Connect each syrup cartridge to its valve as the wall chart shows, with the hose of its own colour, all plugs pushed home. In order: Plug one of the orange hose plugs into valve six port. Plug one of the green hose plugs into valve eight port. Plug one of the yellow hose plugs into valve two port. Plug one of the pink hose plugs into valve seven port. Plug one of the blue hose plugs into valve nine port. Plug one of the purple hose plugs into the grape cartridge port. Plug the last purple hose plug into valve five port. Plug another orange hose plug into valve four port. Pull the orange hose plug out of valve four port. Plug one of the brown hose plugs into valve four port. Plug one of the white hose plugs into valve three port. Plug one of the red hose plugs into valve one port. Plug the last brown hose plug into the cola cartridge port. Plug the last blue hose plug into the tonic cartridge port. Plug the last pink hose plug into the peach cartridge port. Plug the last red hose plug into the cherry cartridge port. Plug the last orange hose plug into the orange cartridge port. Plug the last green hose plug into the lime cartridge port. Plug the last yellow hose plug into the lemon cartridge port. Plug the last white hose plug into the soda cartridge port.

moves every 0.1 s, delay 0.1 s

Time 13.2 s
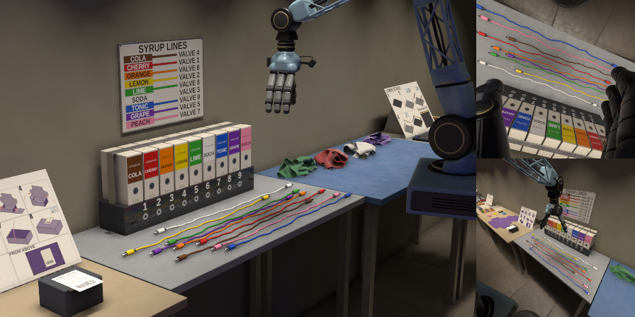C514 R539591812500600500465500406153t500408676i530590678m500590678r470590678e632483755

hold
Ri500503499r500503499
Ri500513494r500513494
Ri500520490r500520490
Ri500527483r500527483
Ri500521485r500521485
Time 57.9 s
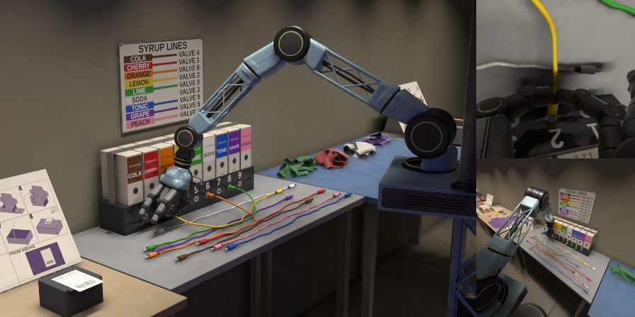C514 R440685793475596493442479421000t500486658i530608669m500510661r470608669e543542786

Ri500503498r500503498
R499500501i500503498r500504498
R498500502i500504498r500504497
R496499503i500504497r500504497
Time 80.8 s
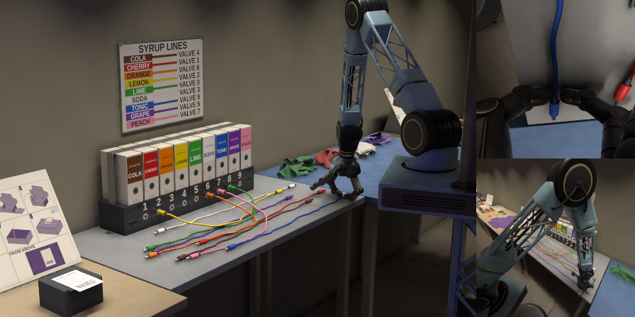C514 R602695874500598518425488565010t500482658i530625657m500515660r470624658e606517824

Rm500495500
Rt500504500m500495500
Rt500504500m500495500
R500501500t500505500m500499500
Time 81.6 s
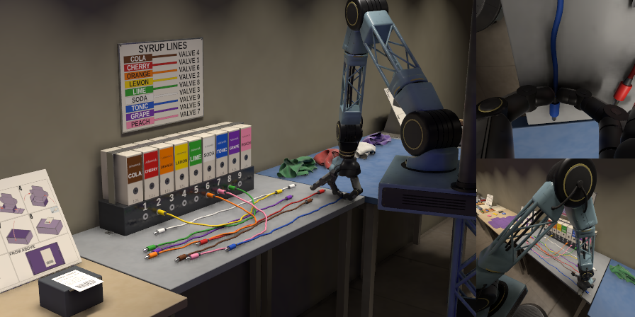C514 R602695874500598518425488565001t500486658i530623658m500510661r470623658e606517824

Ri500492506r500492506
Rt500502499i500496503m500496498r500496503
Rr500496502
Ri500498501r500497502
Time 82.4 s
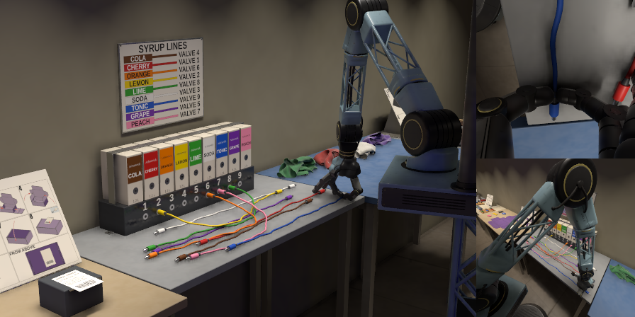C514 R602695874499598518425488565001t500486658i530613666m500510660r470610668e606517824

R498473500500498500500i500501500m500494497r500503498
R490459499500494500500t500504498i500501499r500502499
R482454498500489500500i500499501r500500501
R473461498500483501500
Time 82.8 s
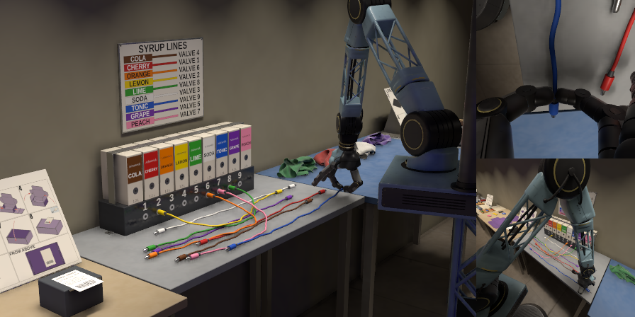C514 R600684874498598518423488562000t500486658i530612667m500509660r470612667e607510816

R466472498500479501500r500499501
R463482498500478501500i500501499r500501499
R461488497500478501500r500502498
R461494497500478502500i500503498
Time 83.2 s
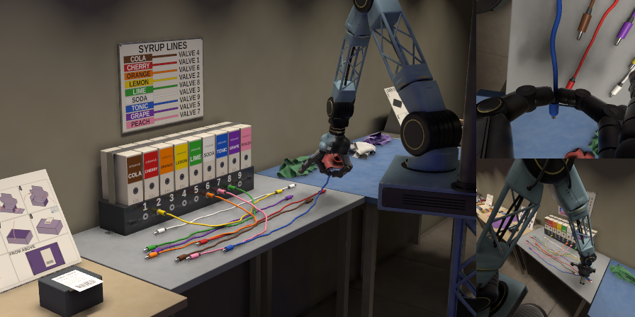C514 R587671873493598517409487538000t500486658i530611668m500509660r470611668e610502807

R461498497500478502500r500502498
R460499498500477502500i500502498r500502499
R460499497500477502500i500501499r500502499
R461499497500478502500
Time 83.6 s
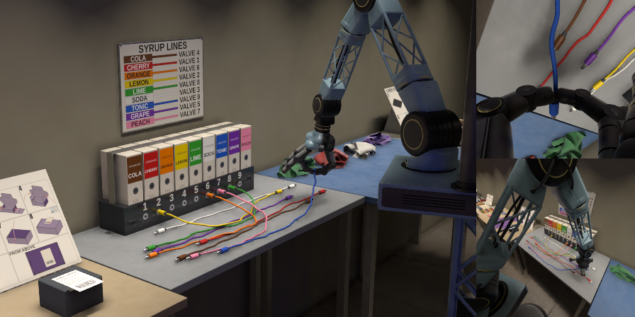C514 R570670871486598514401485506000t500486658i530613666m500509660r470613666e610504810

R461500497499478502500
R460501497499478502500
R460500498499478503500
R461500497499478502500e498514516
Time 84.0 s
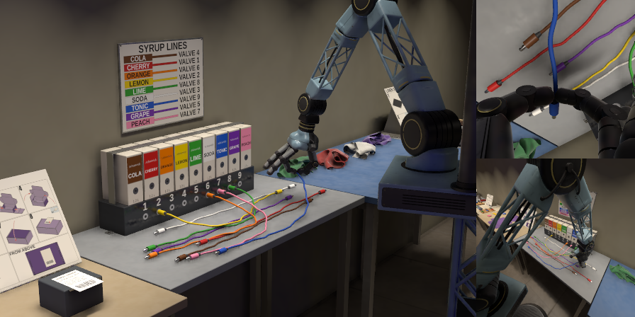C514 R553669870481598507405484474000t500486658i530614665m500509660r470614665e610508815

R461501498499478502500e495515515
R461505497499478502500
R464511498499478502500
R467522500499478502500
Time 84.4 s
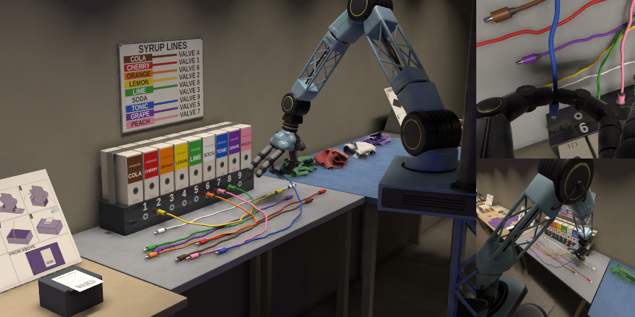C514 R536670869478598499419481444000t500486658i530614665m500509660r470614665e608514822

R470531502499481502500
R475530506500488501500
R482521508500494501500
R491510504
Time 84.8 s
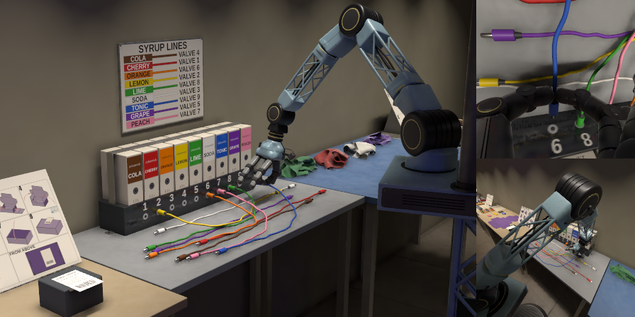C514 R523681870478597492437479425000t500486658i530614665m500509660r470614665e603528832

hold
Ri500499501r500499501
R500499500i500497502r500497502
Ri500496503
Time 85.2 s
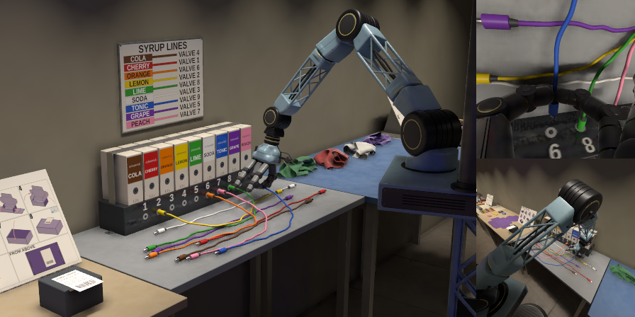C514 R521684871478597491439479424000t500486658i530614665m500509660r470614665e601531834

Ri500496503r500497502
R499499501i500497502r500497502
R492499508i500497501r500497502
R485499514501499500500i500498501
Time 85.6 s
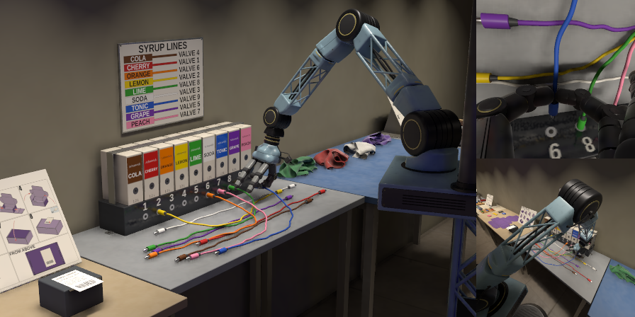C514 R521684871477597491438479424000t500486658i530610668m500509660r470611668e601531834

R482499516
R484499515501499500500
R491499509
R497500503r500499500
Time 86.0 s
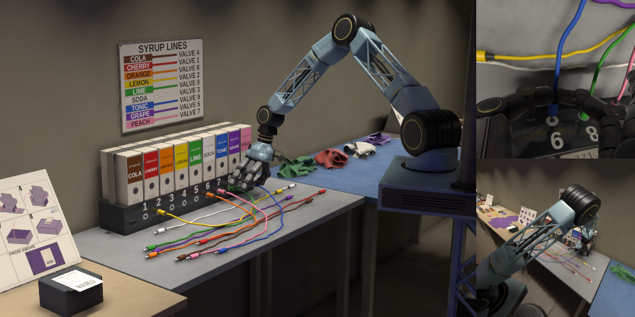C514 R514683878478597492439480423000t500486658i530608669m500509660r470609669e598536836

hold
hold
R497502500
R495504501
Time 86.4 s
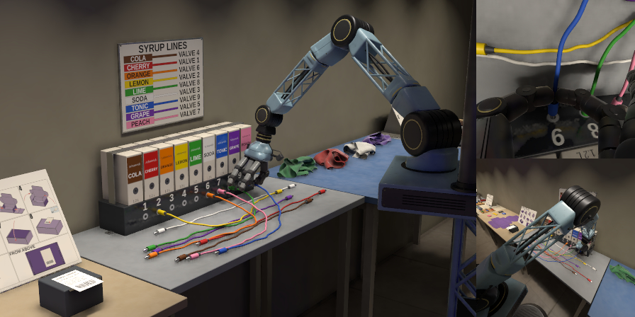C514 R513683878478597492440480423000t500486658i530608669m500509660r470608669e597536836

R494505502
R495503503500500501500
R497501503501498502500
R498500503502497503500
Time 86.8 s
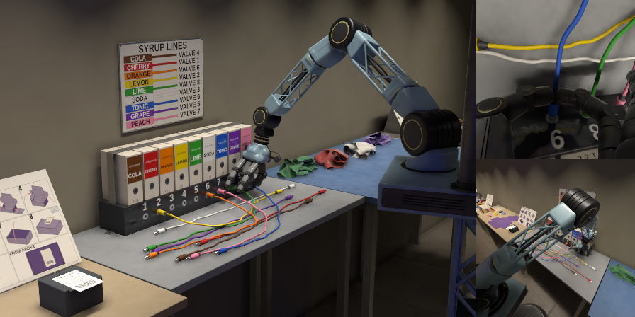C514 R511685879477597492440480423000t500486658i530608669m500509660r470608669e596539837

Rr500501500
Ri500502499r500502499
R498500500500500501500i500503498r500503499
Ri500503498r500503498
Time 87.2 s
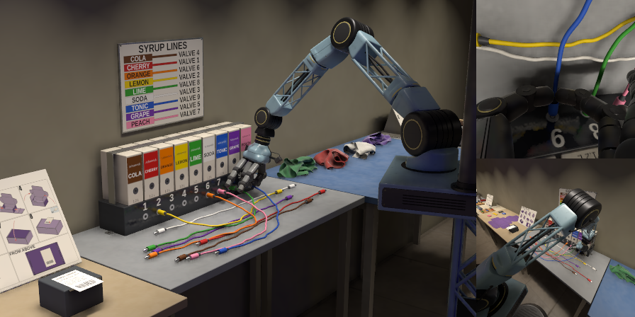C514 R511685880475597493442479421000t500486658i530609669m500509660r470609669e597539838

Ri500503498r500503498
R498499501i500503498
R496499502i500504498r500503498
R494499504i500504498r500503497
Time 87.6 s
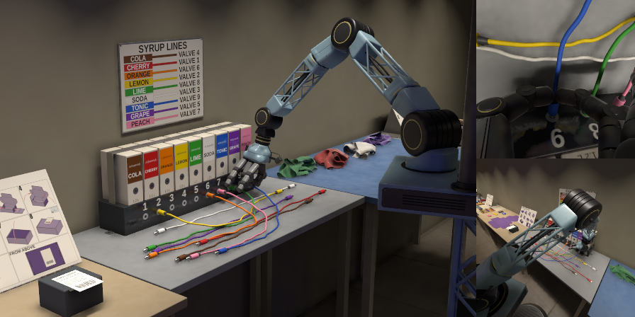C514 R511685880474596493442479421000t500486658i530612667m500509660r470613667e598539838

R492499505i500502498r500503498
R493499504i500504497
R493498504r500502499
R493498504m500493496
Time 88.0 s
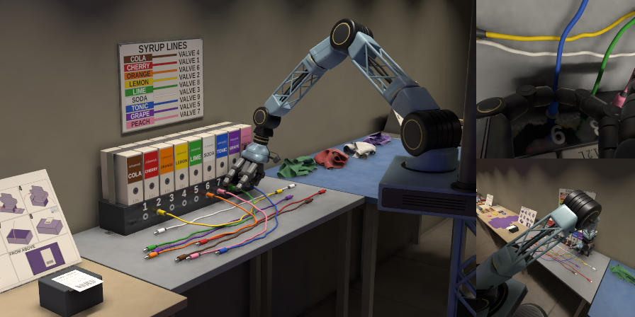C514 R509685881475596493442479421001t500485658i530614666m500510660r470616664e597540838

R492498505t500505497m500492496
R491498506i500501499
R491497506t500506497m500491495
R492497505
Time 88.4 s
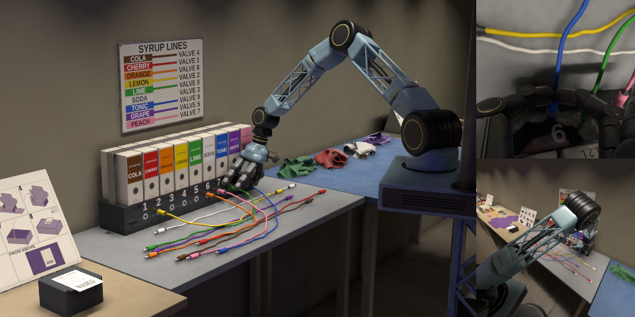C514 R508685882475596493442479421001t500485658i530618663m500510661r470617663e596541839

R492497505t500507496i500501499m500489494r500499500
R490497506
Rt500508495i500501499m500488493r500497502
Rm500487492r500495503
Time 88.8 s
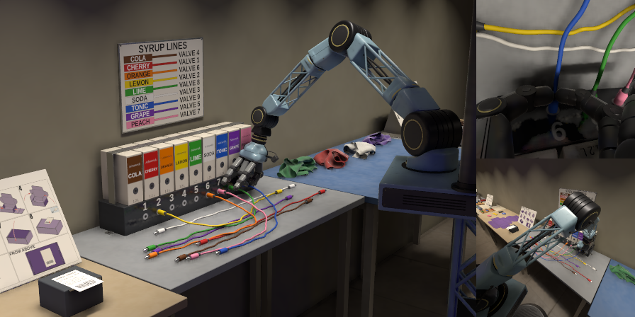C514 R508685882475597492442479422001t500485658i530615665m500510661r470616664e595542839

hold
Rt500509495m500485492r500496503
R499501500500500500500i500504497m500485491
R499499500t500506496i500505496m500491494r500502499
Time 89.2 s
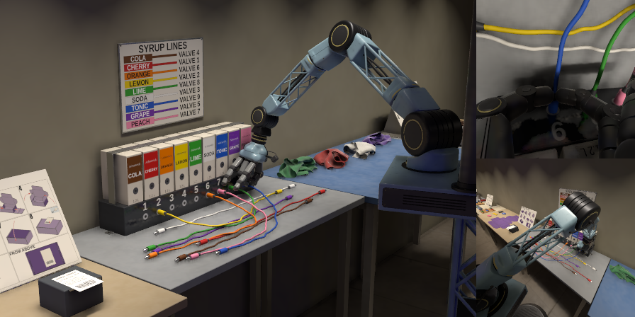C514 R508685882475597492442479422001t500485658i530613667m500510661r470611667e595542839

R498498500501499501500t500499498i500505496m500501497r500509493
Rt500494499i500505496m500508499r500513490
Rt500494500i500505496m500510500r500511491
R498498501500499500500t500494500i500505496
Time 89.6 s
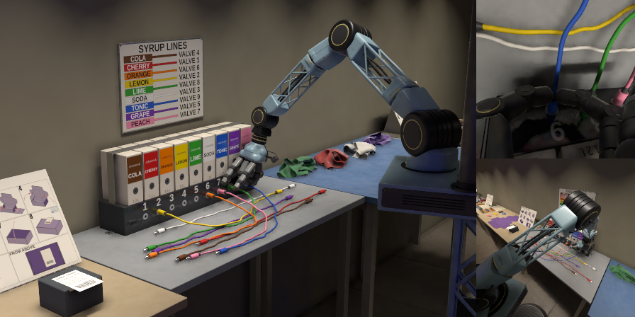C514 R508685882474596493442479421005t500484658i530617664m500511659r470618662e596541838

Ri500505495m500503501
Rt500496500i500505496
R500497501t500496501i500505496
R505487495t500499501
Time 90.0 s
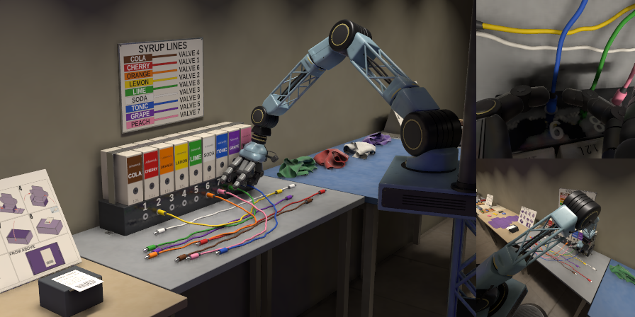C514 R507684882475596493442479421017t500479657i530620661m500519660r470624657e596541838

R513475489500501500500t500501501i500503497
R524474483500506500500t500502500i500501499
R531481481500512499500
R530491486501519498500
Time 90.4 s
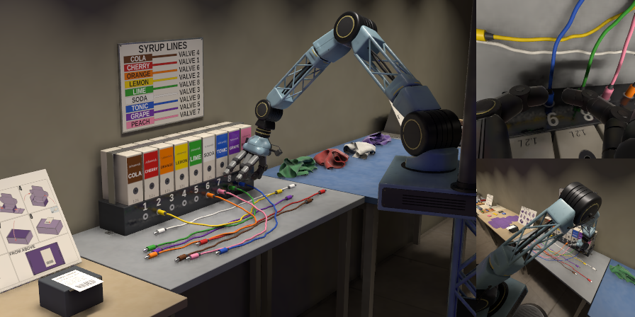C514 R512677878474596494440479423017t500478658i530625657m500518660r470624657e600532834

R524498491501523498500
R520502495500525498500
R518503497500525497500
R517503498501525497500
